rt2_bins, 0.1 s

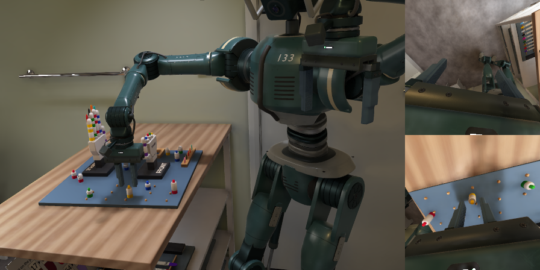R 491 -240 62, 0 0 -100, 71 -71 0, 32. L 352 386 373, 0 0 -100, 0 -100 0, 110. Base. Camera 891 771 552, -53 -78 -32, -81 58 -7

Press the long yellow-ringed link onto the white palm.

0 128 128 124 128 128 128 180 128 128 128 128 128 128 0 128 128 128
